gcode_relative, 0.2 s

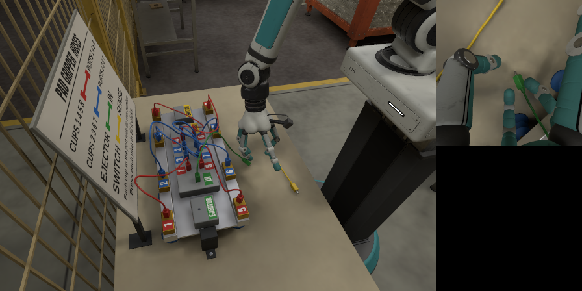R 444 6 51, -5 30 -95, 99 -14 -10, 47, tips 0 -31 147, 112 -36 130, 19 25 147, -18 25 147, -113 -37 129. Base. Camera 695 518 668, -16 -67 -73, -97 22 1

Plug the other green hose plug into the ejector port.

G91 G1 X6.3 Y0.4 Z-8.3 A0.8 B1.3 C-0.7 S47.2
